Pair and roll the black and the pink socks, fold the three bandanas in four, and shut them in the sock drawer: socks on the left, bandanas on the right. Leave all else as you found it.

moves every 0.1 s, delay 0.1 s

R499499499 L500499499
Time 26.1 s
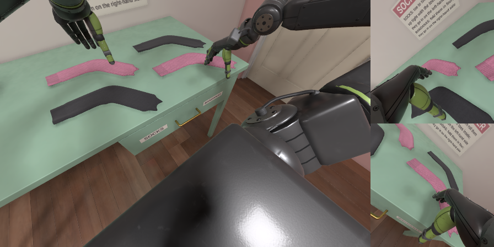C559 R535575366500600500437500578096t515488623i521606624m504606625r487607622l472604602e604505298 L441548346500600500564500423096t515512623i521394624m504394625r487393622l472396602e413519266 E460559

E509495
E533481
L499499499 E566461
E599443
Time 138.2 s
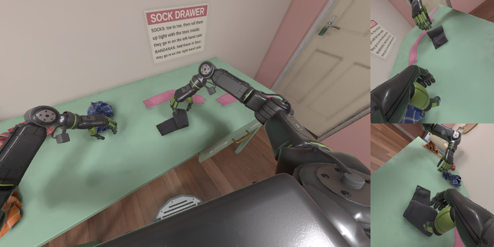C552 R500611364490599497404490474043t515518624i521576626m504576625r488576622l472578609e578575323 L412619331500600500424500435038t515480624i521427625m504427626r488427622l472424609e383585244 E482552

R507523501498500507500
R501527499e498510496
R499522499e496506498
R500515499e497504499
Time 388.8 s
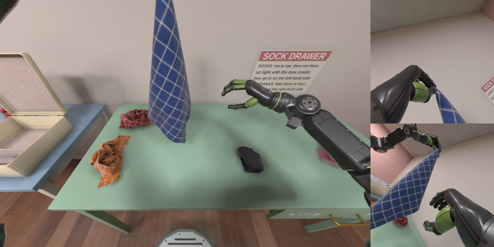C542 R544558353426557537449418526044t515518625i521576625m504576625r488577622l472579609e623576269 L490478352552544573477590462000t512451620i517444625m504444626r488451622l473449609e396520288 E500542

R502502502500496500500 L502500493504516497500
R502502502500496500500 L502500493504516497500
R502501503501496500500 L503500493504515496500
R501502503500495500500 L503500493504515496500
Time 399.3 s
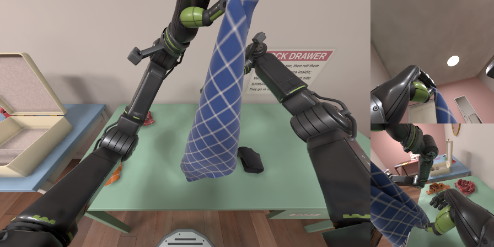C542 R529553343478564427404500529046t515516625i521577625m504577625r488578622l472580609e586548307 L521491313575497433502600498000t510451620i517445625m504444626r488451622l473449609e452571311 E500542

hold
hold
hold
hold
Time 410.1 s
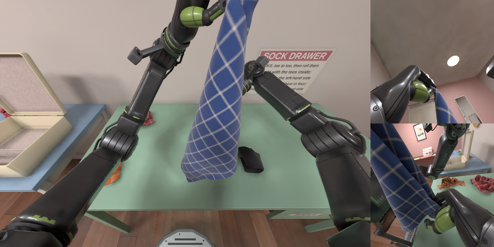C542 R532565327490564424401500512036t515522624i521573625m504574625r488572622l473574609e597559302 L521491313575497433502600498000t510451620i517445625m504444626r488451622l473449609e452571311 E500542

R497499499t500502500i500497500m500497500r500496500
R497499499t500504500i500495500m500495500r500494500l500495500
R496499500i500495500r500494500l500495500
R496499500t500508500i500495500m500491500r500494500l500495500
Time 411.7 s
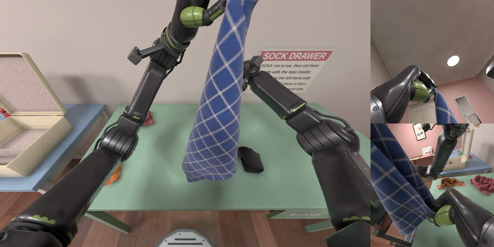C542 R529565328491564424401501512000t515538625i521551626m504550626r488547621l472550609e594559303 L521491313575497433502600498000t510451620i517445625m504444626r488451622l473449609e452571311 E500542

Rt501512496i499493498m500496498
Rt503525489i498486494m500493496
Rt505535482i497479490m501489494
Rt506537481i498480490
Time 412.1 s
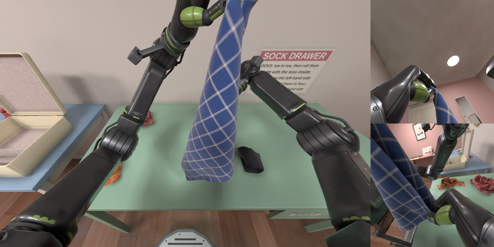C542 R529565328491564424401501512000t514540625i520549625m503548626r488547621l473549609e594559303 L521491313575497433502600498000t510451620i517445625m504444626r488451622l473449609e452571311 E500542

Rt506536481
hold
Rm500489494
hold
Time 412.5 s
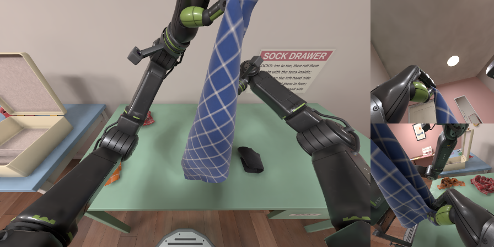C542 R529565328491564424401501512000t514541625i521549625m505549626r488547621l473549609e594559303 L521491313575497433502600498000t510451620i517445625m504444626r488451622l473449609e452571311 E500542

hold
hold
hold
hold
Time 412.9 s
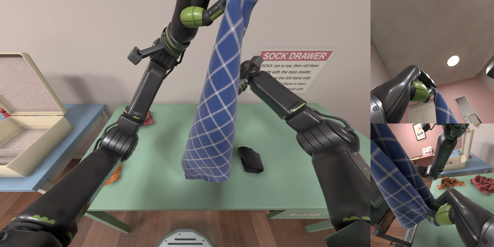C542 R529565328491564424401501512000t515541625i522549625m507549626r488547621l473549609e594559303 L521491313575497433502600498000t510451620i517445625m504444626r488451622l473449609e452571311 E500542

hold
hold
hold
hold
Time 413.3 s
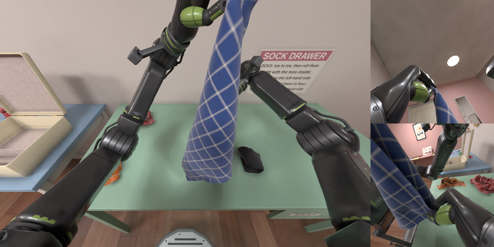C542 R529565328491564424401501512000t515541625i522549625m507549626r488547621l473549609e594559303 L521491313575497433502600498000t510451620i517445625m504444626r488451622l473449609e452571311 E500542

R498497502502500500500 L496499498500499501500
R496495506505501499500 L493500498500496502500
R494493511509501498500 L488502497499492504500e483508498
R493491516511501497500 L484503496499489506500e475508497
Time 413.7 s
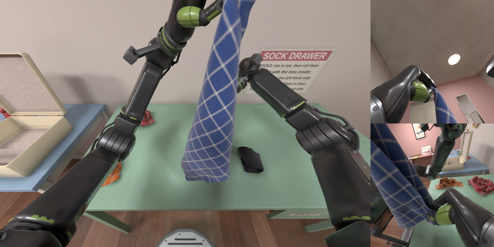C542 R528564330491568427401501513000t515541625i522549625m507549626r488547621l473549609e593558304 L519492313577499437499600498000t510451620i517445625m504444626r488451622l473449609e449571311 E500542

R492490518512501497500 L483503497499488507500
R493491518513501497500 L484502497499488508500
R494491518513501497500 L485503496499488508500e466500495
R493490518513502497500 L485503496499488507500e470501494
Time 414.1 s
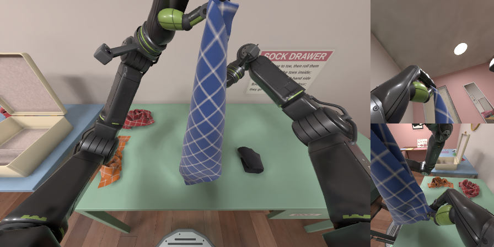C542 R526561339493580441401503515000t515542625i522549625m507549626r488547621l473549609e589551306 L513494313587507452489599495000t511451620i517445625m504444626r488451622l473449609e436574309 E500542

R493490517513502497500 L486504497499488507500
R494490517513501497500t505534482e489483503 L486503497499488507500
R493490517513501496500e489482502 L486503497499488507500
R493490516513501497500e490484502 L486504497499488508500
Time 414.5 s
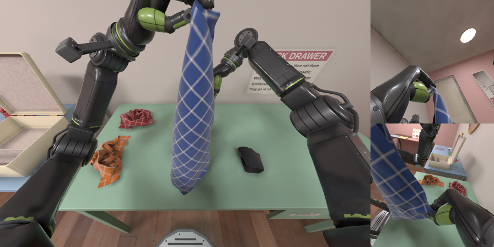C542 R523557348496590457402504518000t515542625i522549625m507549626r488547621l473549609e584544308 L508496313593516468480597490000t511450620i517445625m504444626r488451622l473449609e421572306 E500542

R493490516513501497500 L486505497499488508500
R494490517513502497500 L487504498499488507500
R493489516513502497500 L488504498499488507500
R494489515513501497500 L489505498499488508500
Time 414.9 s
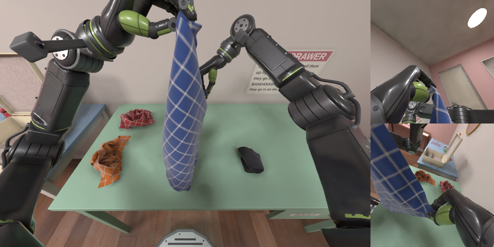C542 R521554357500597475402505521000t515542625i522550625m507549626r488547621l473549609e580538309 L502499313595526485471594484000t511450620i517444625m504444626r488451622l473449609e404565299 E500542

R493489515513501497500 L489506499499488508500
R493489515513502497500 L488506499499488508500
R493488515513501497500 L489506500499488508500
R494488514513501497500 L489506500499488508500
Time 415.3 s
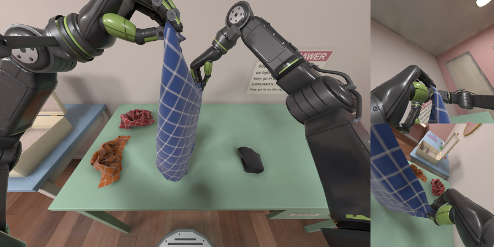C542 R518550364504600492403506523000t515542624i522550625m507549626r488547621l473549609e576533309 L497502314593536500465591477000t511450620i517444625m504444626r488451622l473449609e390556289 E500542

R494488514513501497500 L490507500499488507500
R493488514513501497500 L490507500499488507500
R493487514513502497500 L490507501499488508500
R493487513513502497500 L491507501499487508500e488480477
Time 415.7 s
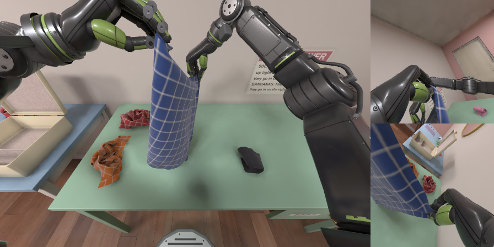C542 R515544373510599513404506526000t515542624i522550625m507549626r488547621l473549609e573529309 L491506315586548517459586468000t512450620i517444625m504444626r488451622l473449609e381546278 E500542

R493488512513501498500 L491508502499487508500i503520492e491483480
R493487512513501498500 L491508502499488508500e494488485
R493487512513501497500 L492508503499488508500e496491489
R492487512513501497500 L492508504499488507500
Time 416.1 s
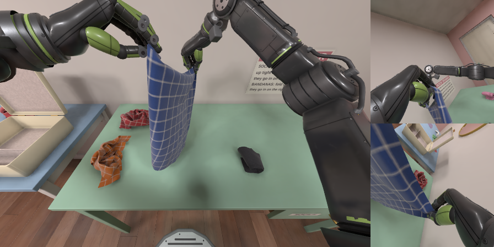C542 R511539380514594531405505530000t515542624i522550625m507549626r488547621l473549609e570526309 L486511318576557532456580459000t511450620i516444626m504445626r488451622l473449609e377539270 E500542

R492487511513501497500 L492509504498488507500
R492486511513501497500e494492498 L493508504498488508500
R492487510513501497500e496492497 L493508504499488508500
R492487510514501497500 L493509505499488508500
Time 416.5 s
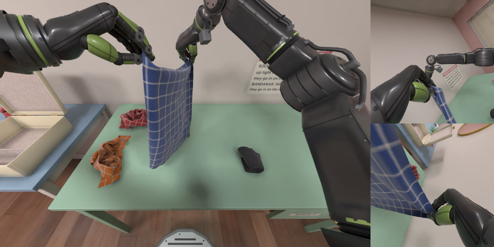C542 R507533386520586548405504532000t515542624i522550625m507549626r488547621l473549609e567523308 L482515320562566543456574449000t512450620i517444626m504445626r488451622l473449609e376536267 E500542

R492487510513502497500 L493510506499487508500
R492486509513502498500 L494510506499488508500i503521491
R492486509513501498500 L493509506499488508500
R492488509512501497500 L494509506499488507500
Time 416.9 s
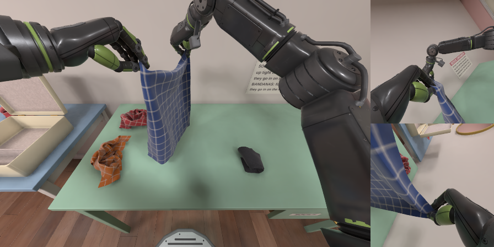C542 R504527391524574563406501535000t515542624i522550625m507549626r488547621l473549609e565520307 L477520324545573551459568440000t512450620i517443626m504445626r488451622l473449609e377533268 E500542

R494490507510501498500 L496507504500491506500
R496493504507500499500 L497504502500494504500
R499496501 L499501500
L501499499500499501500
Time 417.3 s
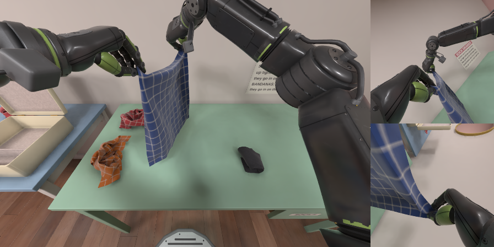C542 R501523395527565571407500536000t515542624i522550625m507549626r488547621l473549609e562519307 L475523326534576556461565435000t512450620i517443626m504445625r488451622l473449609e379531270 E500542

hold
hold
hold
hold
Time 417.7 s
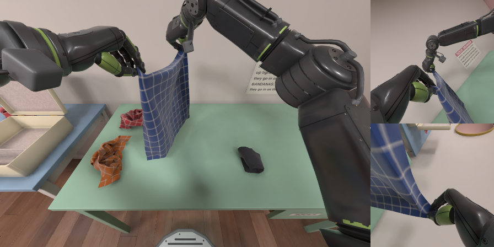C542 R501523395527564572406500535000t515542624i522550625m507549626r488547621l473549609e562519307 L475523326533576556461565434000t513450620i517443626m504445625r488451622l473449609e379531270 E500542

L502499499
R503499498 L504499499
R504499499 L504500499
R503499499
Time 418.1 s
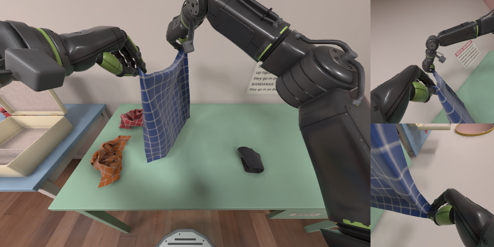C542 R501523395527564572406500535000t515542624i522550625m507549626r488547621l473549609e563519307 L475523326533576556461565434000t513450620i517443626m504445625r488451622l473449609e380530270 E500542

hold
hold
hold
hold
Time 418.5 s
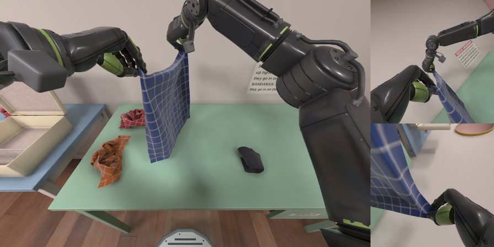C542 R501523395527565571406500535000t515542624i522550625m507549626r488547621l473549609e563519307 L475523326533576556461565434000t513450620i517443626m504445625r488451622l473449609e380530271 E500542

hold
hold
hold
hold
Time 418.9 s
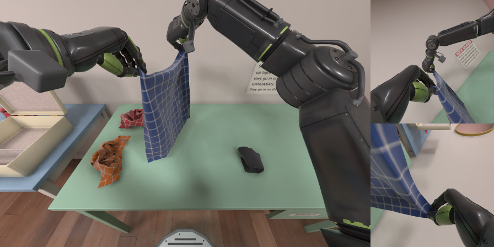C542 R501523395527565572406500535000t515542624i522550625m507549626r488547621l473549609e563519307 L475523326533576556461565434000t513450620i517443626m504445625r488451622l473449609e380530271 E500542

hold
hold
hold
hold
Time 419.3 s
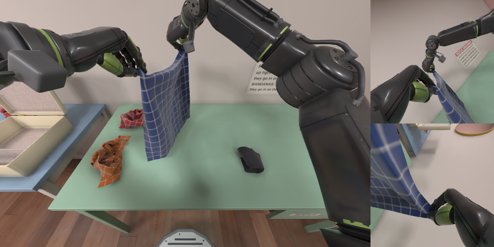C542 R501523395527565572406500535000t515542624i522550625m507549626r488547621l473549609e563519307 L475523326533576556461565434000t513450620i517443626m504445625r488451622l473449609e380530271 E500542

hold
hold
hold
hold
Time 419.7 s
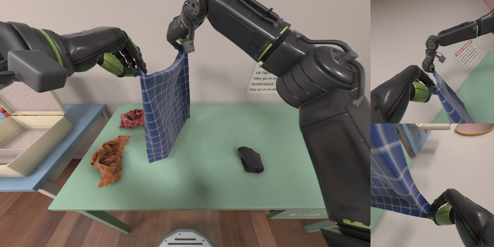C542 R501523395527565572406500535000t515542624i522550625m507549626r488547621l473549609e563519307 L475523326533576556461565434000t513450620i517443626m504445625r488451622l473449609e380530271 E500542

hold
hold
hold
B498497503
B493490509
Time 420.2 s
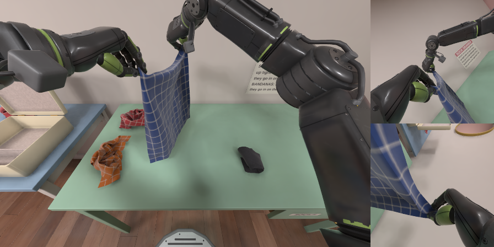C542 R501523395527565572406500535000t515542624i522550625m507549626r488547621l473549609e563519307 L475523326533576556461565434000t513450620i517443626m504445625r488451622l473449609e380530271 E500542

B486480518
R506497495501501500500 B479470526
B474462534
B469455540
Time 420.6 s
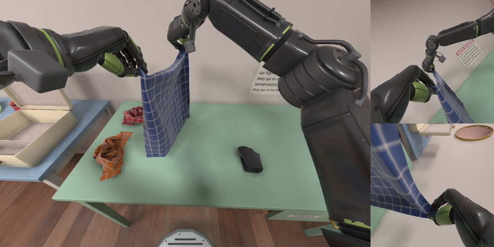C543 R502524394528564571407500536000t514542624i522549625m507549626r488547621l473549609e566519305 L476524326533576556462565434000t513450620i517443626m504445625r488451622l473449609e382530270 E500542

R501499499 B466450544
B465447546
B465447547
B466448546
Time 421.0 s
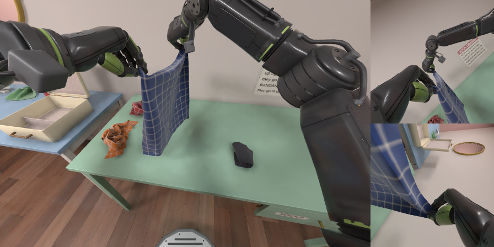C542 R502523395528564572407500536000t514542624i522549625m507549626r488547621l473549609e564519307 L476523326533576556461565434000t513450620i517443626m504445625r488451622l473449609e380530271 E500542

B468452543
B471457538
B476465532
B481473525
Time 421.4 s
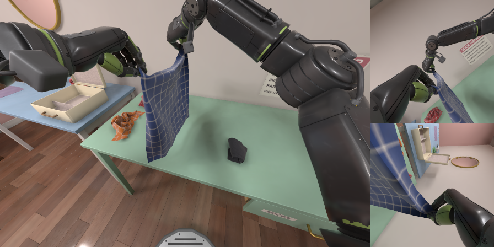C542 R501523395528564572407500536000t514542624i522549625m507549626r488547621l473549609e562519308 L475523327533576556461565434000t513450620i517443626m504445625r488451622l473449609e379531271 E500542

B488483516
B495492507
hold
hold
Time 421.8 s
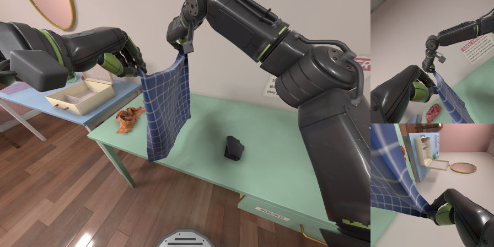C542 R501523395527564572407500536000t514542625i522549625m507549626r488547621l473549609e561519308 L475523327533576556461565434000t513450620i517443626m504446625r488451622l473449609e378531272 E500542

hold
L502498496500500500500
hold
hold
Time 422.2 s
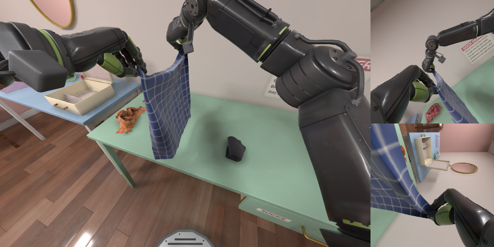C542 R501523395528564571407500536000t514542624i522549625m507549626r488547621l473549609e563519307 L475524326533576556462565434000t513450620i517443626m504446625r488451622l473449609e380530270 E500542

hold
hold
L500499500
hold
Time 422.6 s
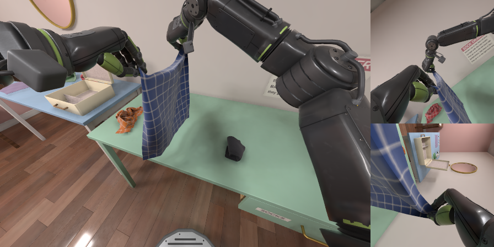C542 R501523395528564572407500536000t514542625i522549625m507549626r488547621l473549609e563519307 L475523326533576556461565434000t513450620i517443626m504446625r488451622l473449609e379530271 E500542

hold
E493502
L502499498 E474506
E455511
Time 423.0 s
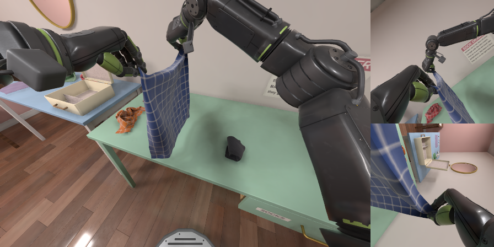C542 R501523395527564572407500536000t514542625i522549625m507549626r488547621l473549609e562519307 L475523326533576556462565434000t513450620i517443626m504446625r488451622l473449609e379530270 E500542

E451512
E465509
hold
hold
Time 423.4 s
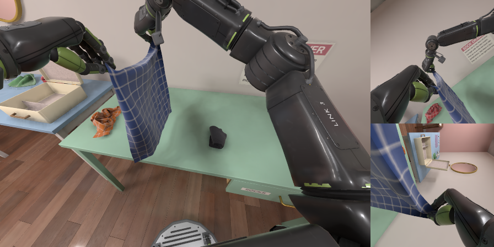C545 R471522393514564575402500518000t514542625i522549625m507549626r488547621l473549609e547518318 L458523320522576561474565428000t513450620i517443626m504446625r488451622l473449609e374529248 E489545

hold
hold
hold
hold
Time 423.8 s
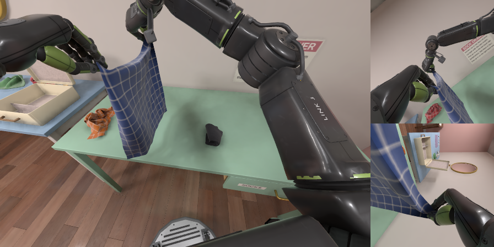C545 R467522392512564576401500516000t514542625i522549625m507549626r488547621l473549609e545518319 L456522319521576561476565428000t513450620i517443626m504446625r488451622l473449609e374529245 E488545

hold
hold
hold
hold
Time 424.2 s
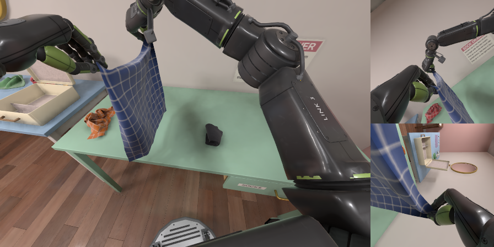C545 R467522392512564576401500516000t514542625i522549625m507549626r488547621l473549609e545518319 L456522319521576561476565428000t513450620i517443626m504446625r488451622l473449609e374529245 E488545

hold
hold
hold
hold
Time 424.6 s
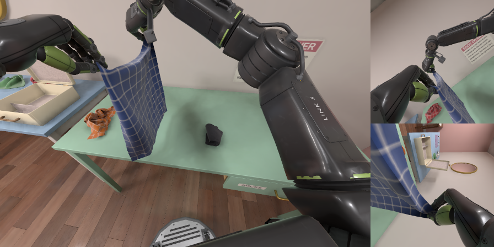C545 R467522392512564576401500516000t514542625i522549625m507549626r488547621l473549609e545518319 L456522319521576561476565428000t513450620i517443626m504446625r488451622l473449609e374529245 E488545

hold
hold
hold
hold
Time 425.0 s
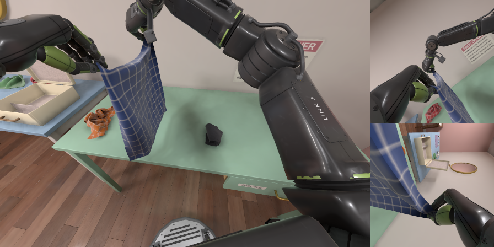C545 R467522392512564576401500516000t514542625i522549625m507549626r488547621l473549609e545518319 L456522319521576561476565428000t513450620i517443626m504446625r488451622l473449609e374529245 E488545

hold
hold
hold
hold
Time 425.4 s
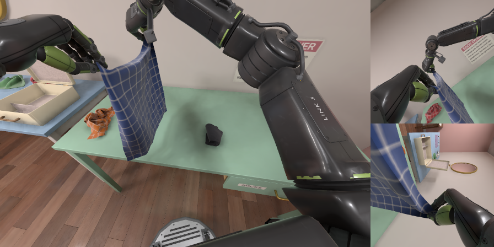C545 R467522392512564576401500516000t514542625i522549625m507549626r488547621l473549609e545518319 L456522319521576561476565428000t513450620i517443626m504446625r488451622l473449609e374529245 E488545

hold
hold
hold
hold
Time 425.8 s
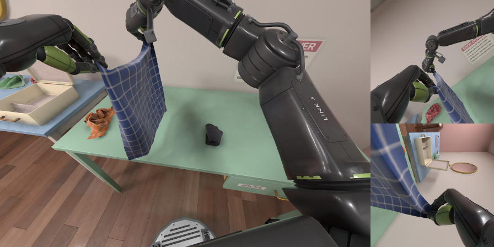C545 R467522392512564576401500516000t514542625i522549625m507549626r488547621l473549609e545518319 L456522319521576561476565428000t513450620i517443626m504446625r488451622l473449609e374529245 E488545

hold
hold
hold
hold
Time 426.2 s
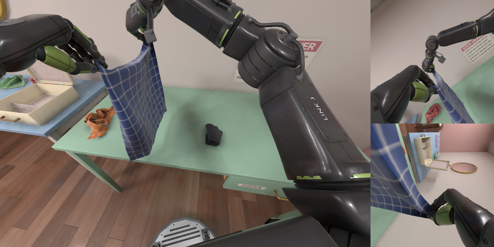C545 R467522392512564576401500516000t514542625i522549625m507549626r488547621l473549609e545518319 L456522319521576561476565428000t513450620i517443626m504446625r488451622l473449609e374529245 E488545

hold
hold
hold
R502502500 L501502499498501501500
R501506501499500500500 L500506499495503503500
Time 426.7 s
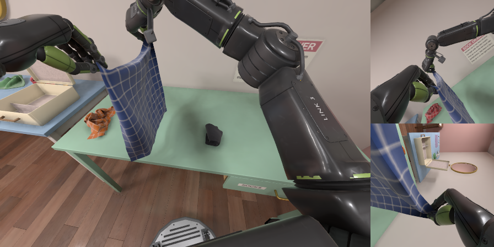C545 R467522392512564576401500516000t514542625i522549625m507549626r488547621l473549609e545518319 L456522319521576561476565428000t513450620i517443626m504446625r488451622l473449609e374529245 E488545

R500513502497500501500 L499511500491505504500
R500517502496499501500 L499515501488507505500
R501518503496499501500 L501517501486508506500
R503518503497500501500 L503517500486509506500
